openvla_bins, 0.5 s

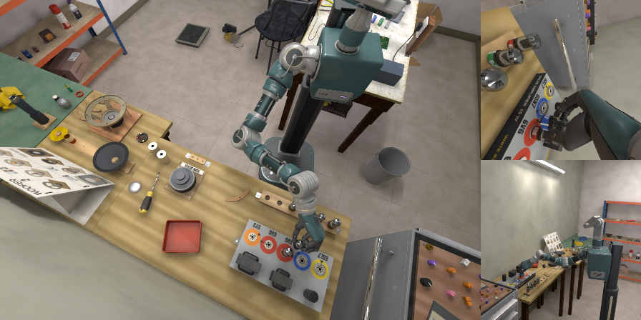R 202 281 719, -39 80 46, 80 54 -26, 21, tips 15 25 124, 24 61 126, 6 61 125, -10 43 56, -22 42 51. Base. Camera 891, 1 -44 -90

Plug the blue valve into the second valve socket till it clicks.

143 162 123 129 106 82 16 128 128 128 128 128 128 128 128 128 128 128 128 128 128 128 128 128 128
